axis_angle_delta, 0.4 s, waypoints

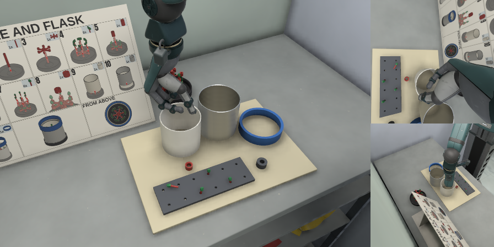R 549 222 129, -47 -36 -80, 64 49 -60, 11, tips 20 15 125, 20 41 114, 6 40 64. Base. Camera 131 447 573, 61 -34 -72, -50 -87 -1

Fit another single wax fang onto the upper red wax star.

position: -4.4 2.2 -1.1; rotation: 0.00 0.01 1.00 42.6; gripper: 1.1; thumb: 0.0 0.0 0.0; index: 0.0 0.0 0.0; middle: 0.0 0.0 0.0
base: 0.0 0.0 0.0
